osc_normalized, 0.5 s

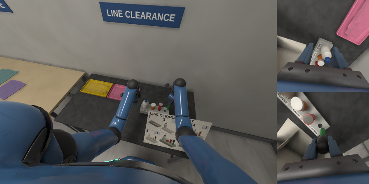R 612 -134 1040, 1 0 -100, 86 -51 1, 33. L 541 153 1049, 10 -1 -99, 96 26 10, 56. Base. Camera 104 18 1750, 60 15 -78, 24 -97 0

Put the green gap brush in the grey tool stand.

[-0.009, 0.089, -0.126, -0.004, 0.003, -0.001, 0.38, 0.000, 0.000, 0.000, 0.000, 0.000, 0.000, -0.20, 0.000, 0.000, 0.000]
